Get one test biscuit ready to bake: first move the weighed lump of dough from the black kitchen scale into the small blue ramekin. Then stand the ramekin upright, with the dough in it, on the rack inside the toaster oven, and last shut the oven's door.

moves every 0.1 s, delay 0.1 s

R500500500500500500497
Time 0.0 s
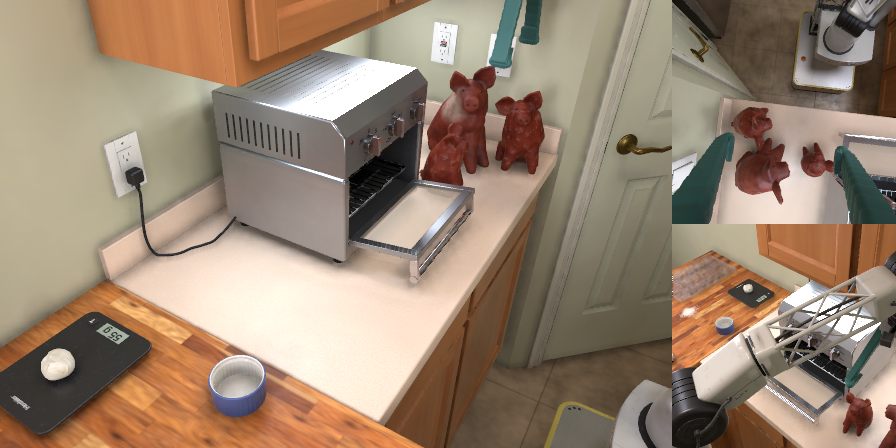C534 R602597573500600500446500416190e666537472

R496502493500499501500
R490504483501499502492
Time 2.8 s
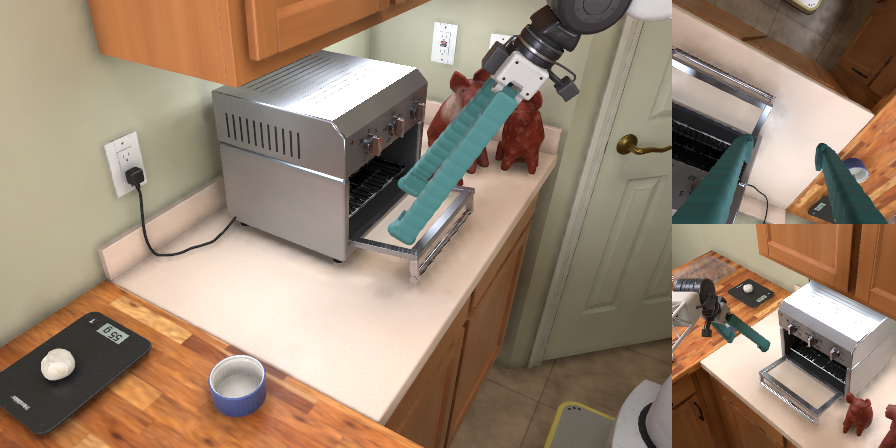C534 R525628446451586511481502402123e706532432

hold
hold
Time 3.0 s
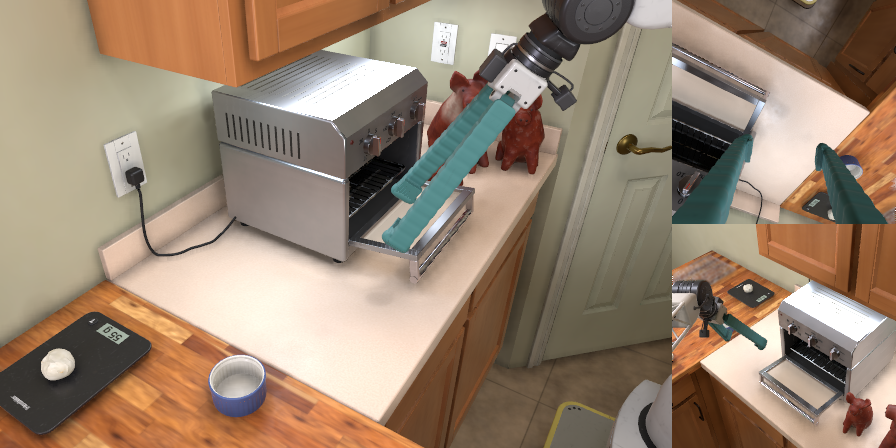C534 R525628445450586510482501402123e706532432

hold
hold
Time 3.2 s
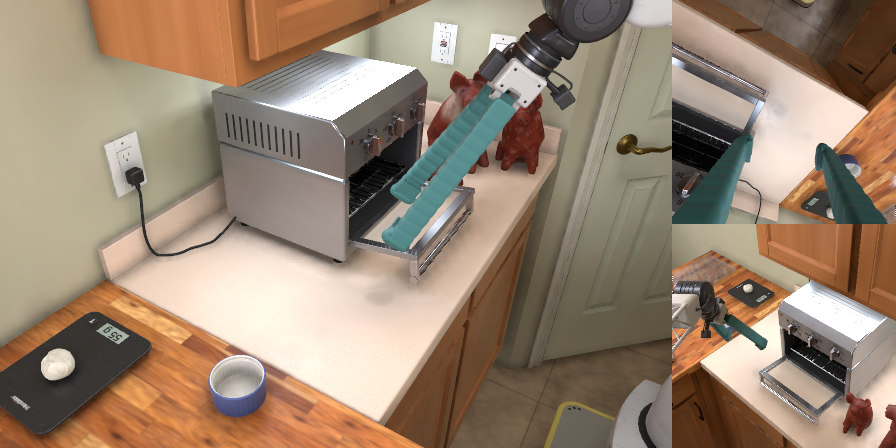C534 R525628446450586509483500402123e706532432

R484505484501498502495
R467510468501497504490
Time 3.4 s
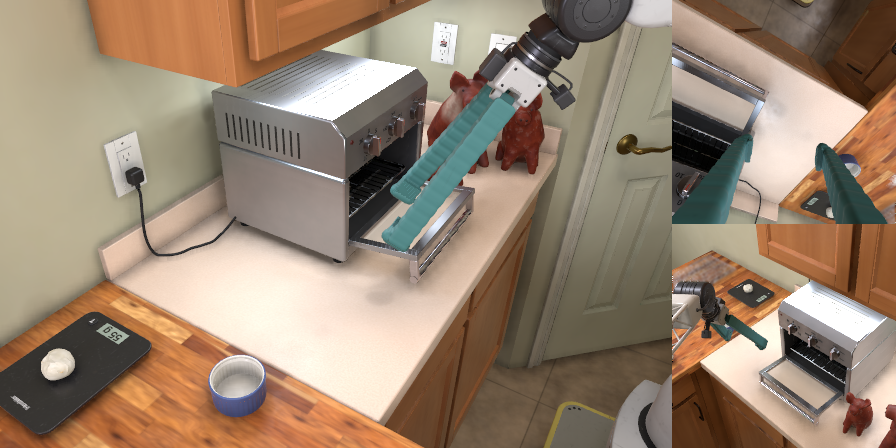C534 R522628444448585509484500401123e705532432

R456514462501496505500
R455512465500496506485
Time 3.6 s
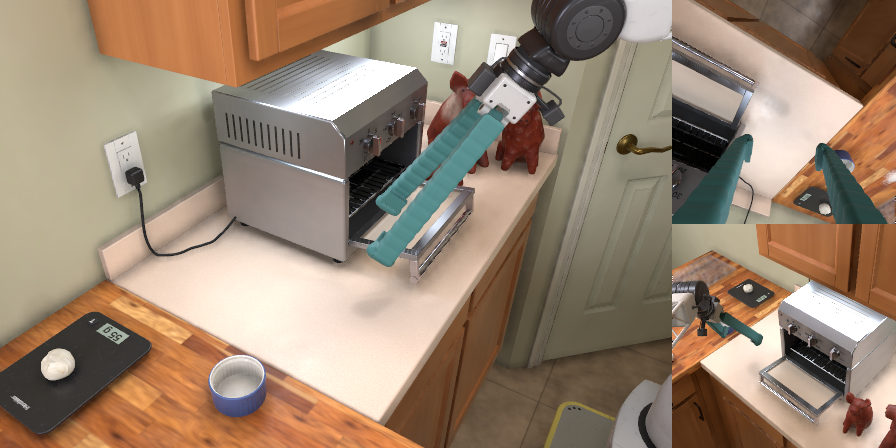C534 R513631435446584509486501401123e698532433

R454512467499495507500
R452512470499495507480
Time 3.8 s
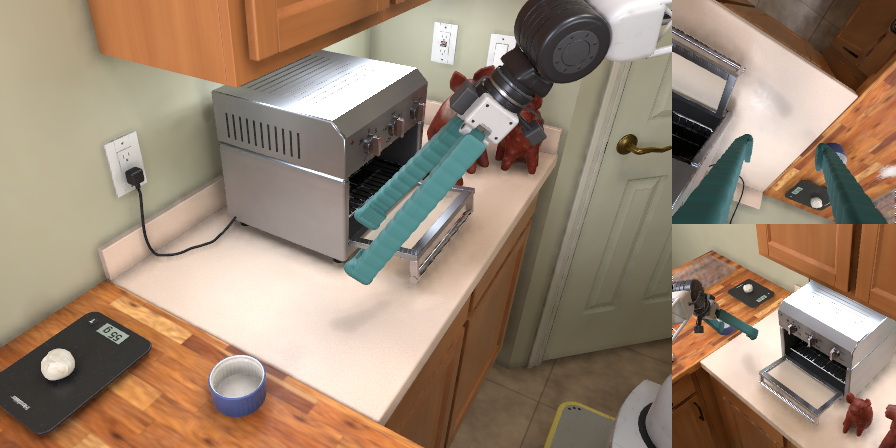C534 R506633430444582508488501401123e695531433

R450512473499495507500
R449512476500495506476
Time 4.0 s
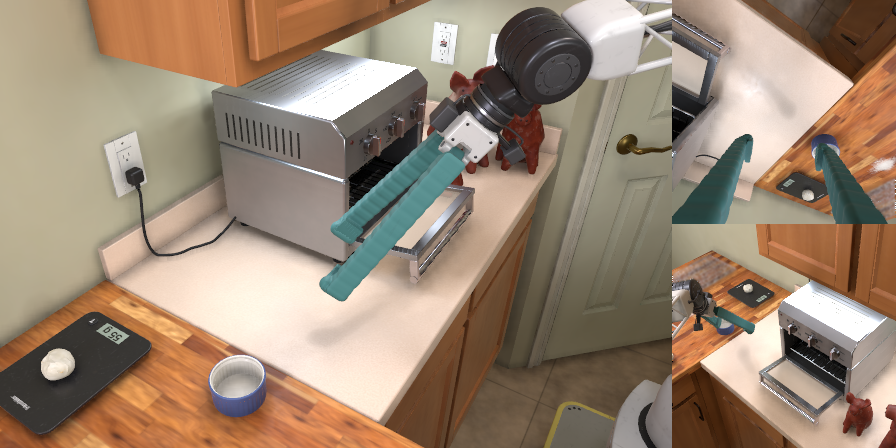C534 R496636424440580507490501400120e687531432

R448511479500496506500
R446511481499496507486
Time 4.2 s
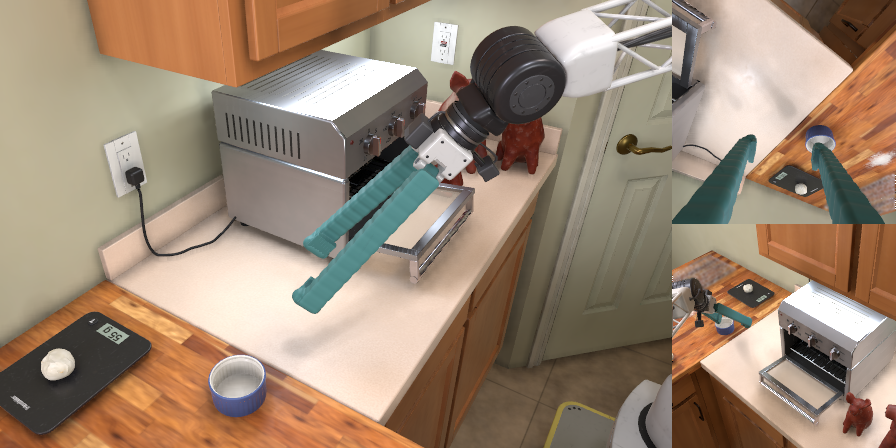C534 R482639417437578505494501400100e674532430

R445511485499496507500
R445511488499496507496
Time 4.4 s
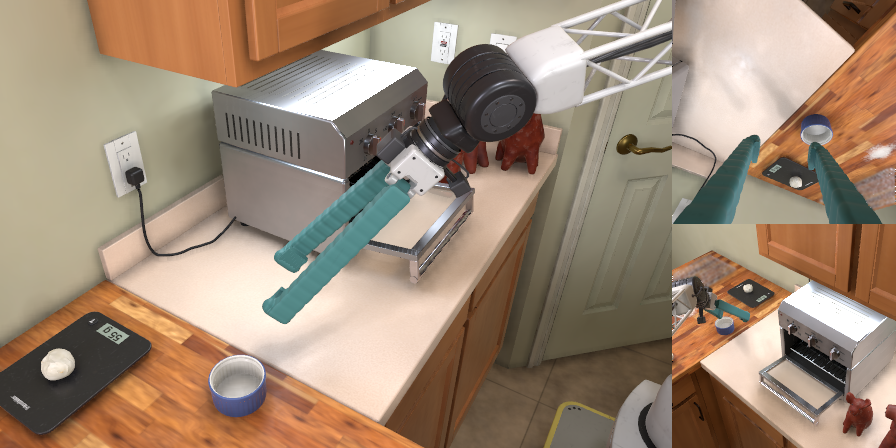C534 R471642414434575503496501400095e665533429

R444511490499496506500
R444510493500497506497
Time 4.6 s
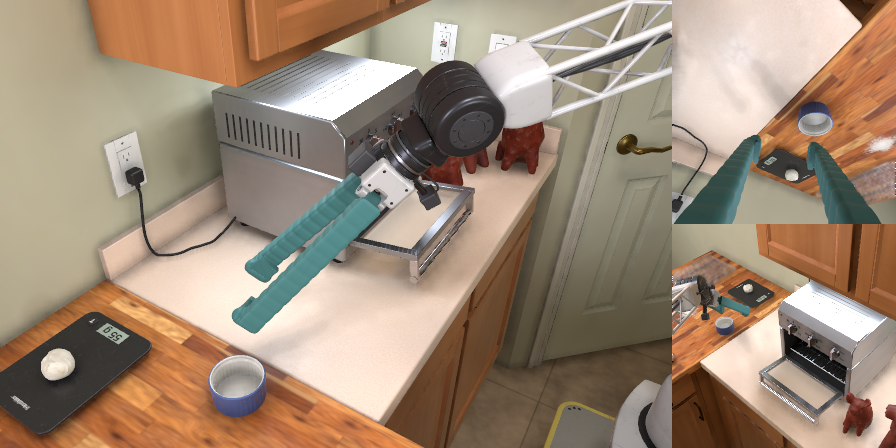C534 R462644412433574501498500400091e660534428

R443510495500497506500
R443510495500497506497
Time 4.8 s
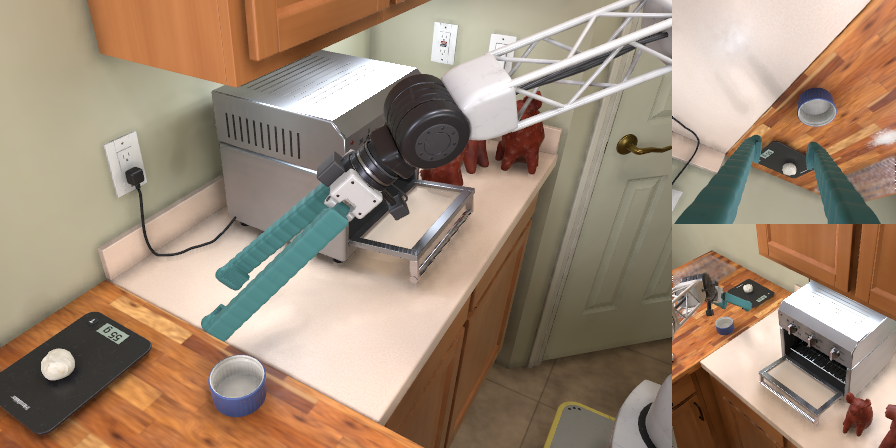C534 R450646410431572500500501400088e650536427

R443510497500497506500
R443509496499497506496
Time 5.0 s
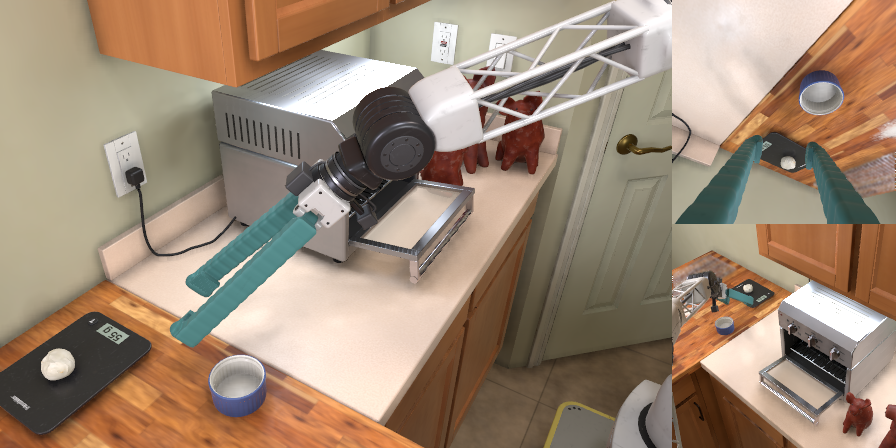C534 R438648409429570499502501400085e639539426

R442509496499497506500
R443510496500497506497
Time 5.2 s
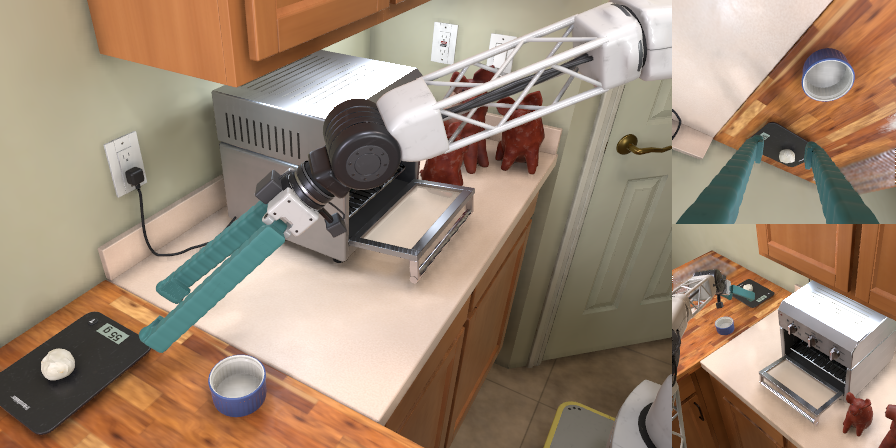C534 R424651408427568496505500400081e624545425

R446509497500498506500
R451508498500498506500
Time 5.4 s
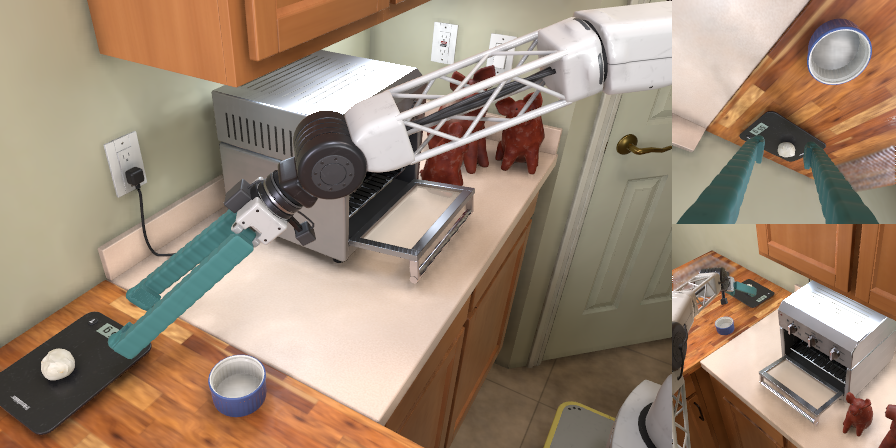C534 R415652407426567495507500400079e619547425

R459506498500498506500
R466505498499498505500
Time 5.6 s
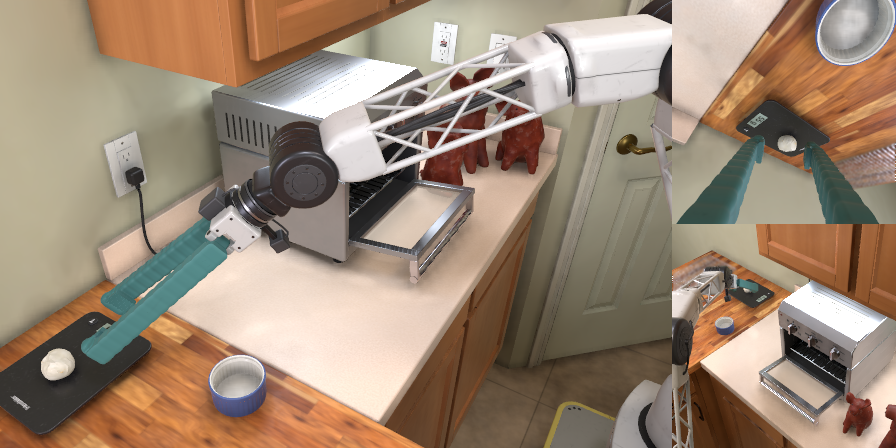C534 R405654406424565494508500400079e610551424

R477503499
R485502500
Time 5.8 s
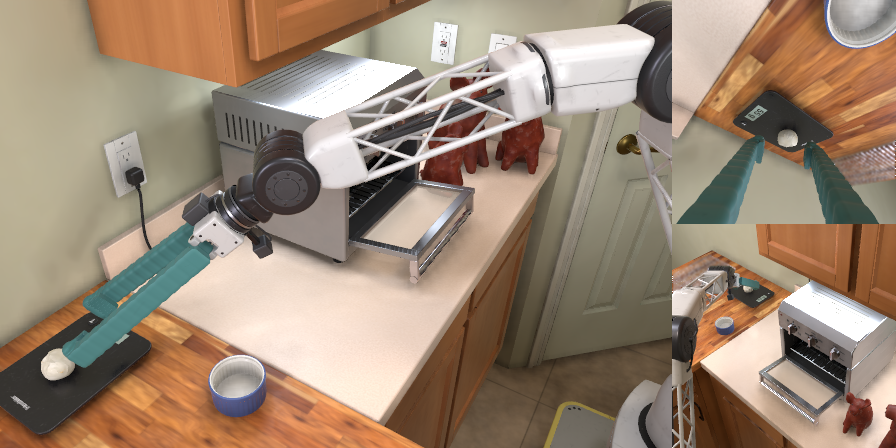C534 R398655406423563493509500400079e605554424

R493500499
R498500500500500502500
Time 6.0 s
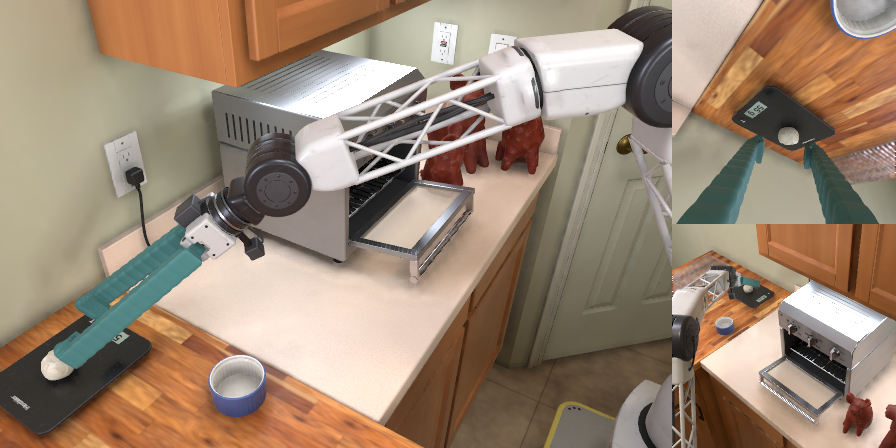C534 R396656405422563493509500400079e602556424

R500499500
hold
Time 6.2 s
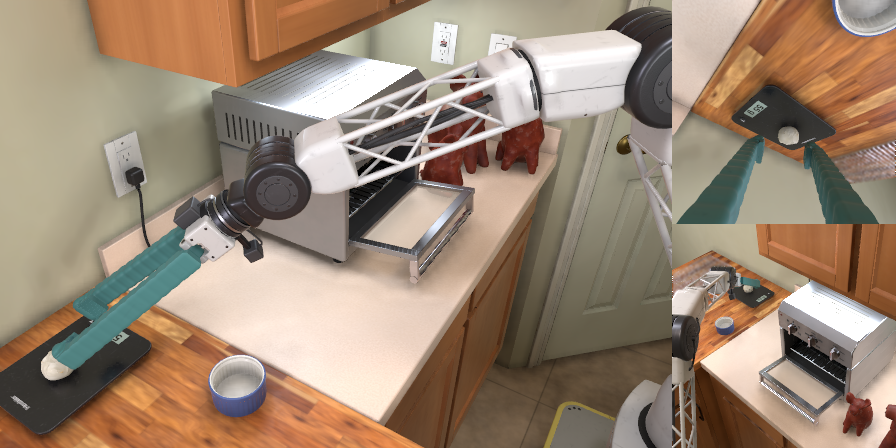C534 R396656405422562493509500400079e602556424

R499502500500500500497
R494506499
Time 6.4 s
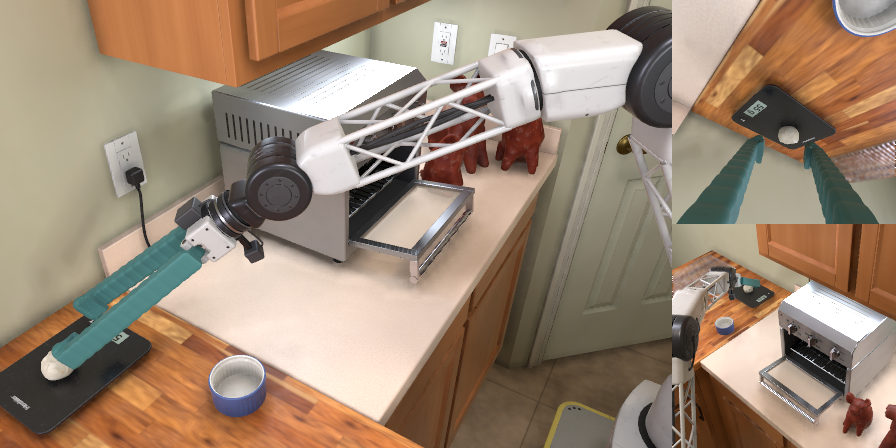C534 R396656405422562493509500400079e602556424

R488513497500500501500
R484518496
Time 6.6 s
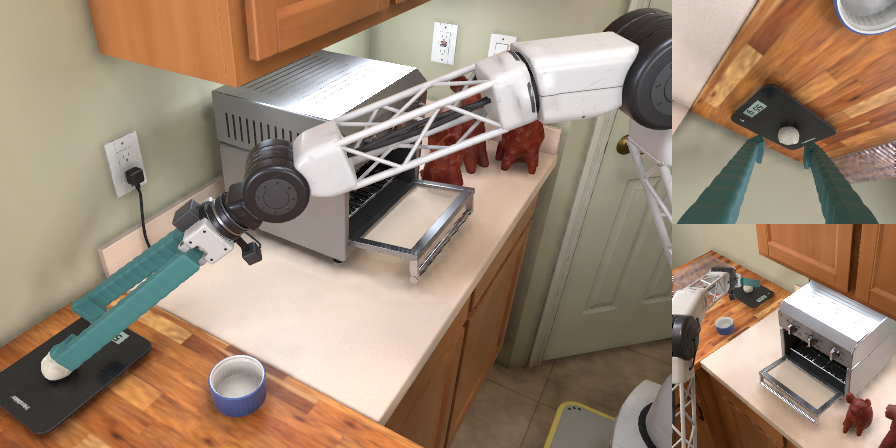C534 R393659405422562493509500400076e599557424

R483517496500499502500
R483518497500499502500
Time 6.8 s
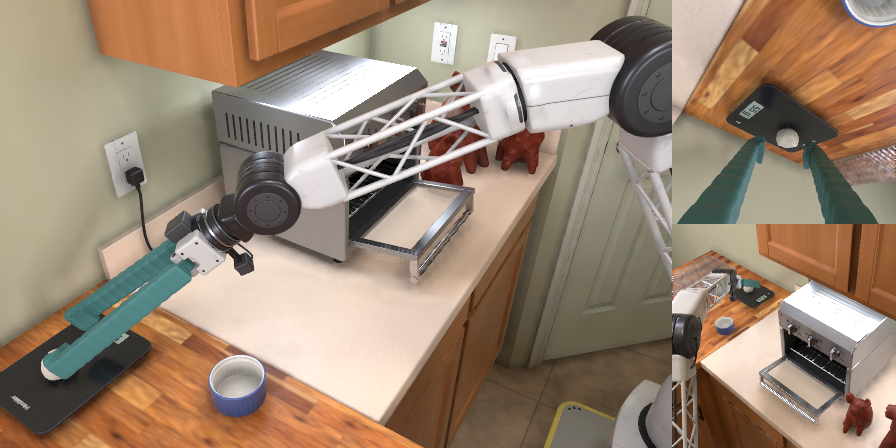C534 R390662404421561492510500400076e595560423

R483518497500500502500
R485516496500500502500
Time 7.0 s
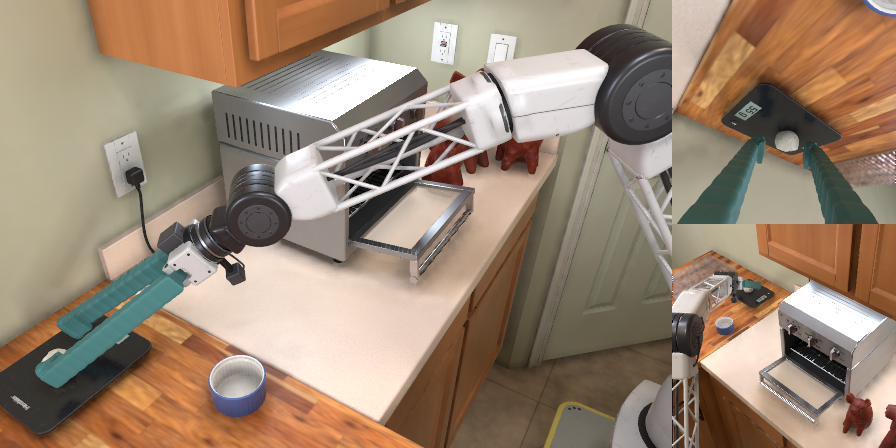C534 R387665403421560492510500400076e593561423

R488514497500500502497
R494506499500500501497
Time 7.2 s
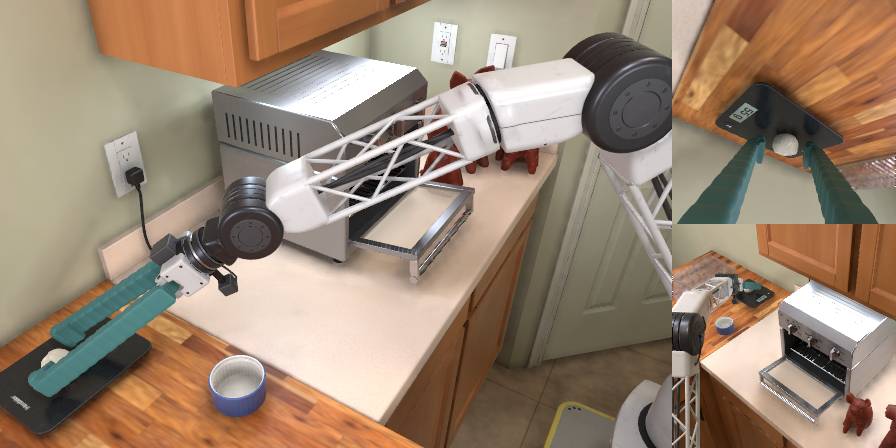C534 R383669402420559492510500400076e590563423

hold
hold
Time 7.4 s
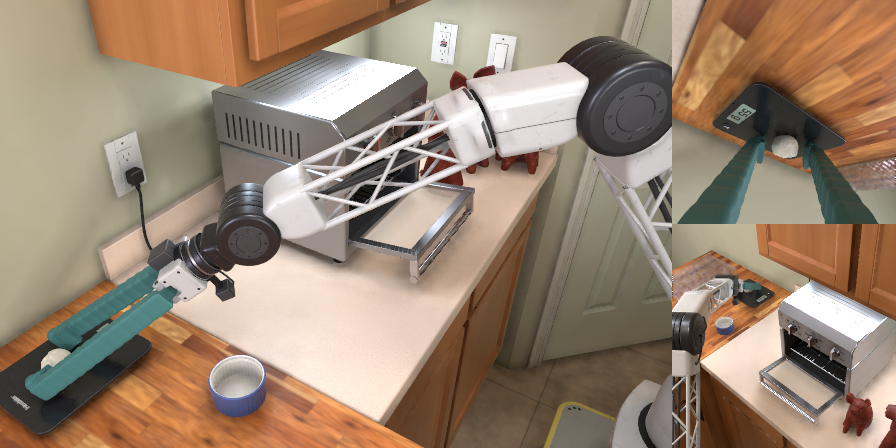C534 R382670402420559492510501400073e588565422

R500499501500500500463
hold
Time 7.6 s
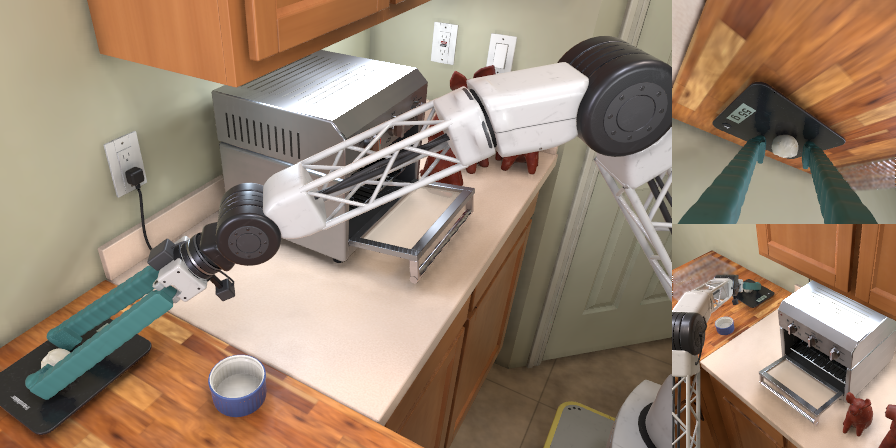C534 R383670402420559492510501400071e588565422

R500500500
hold
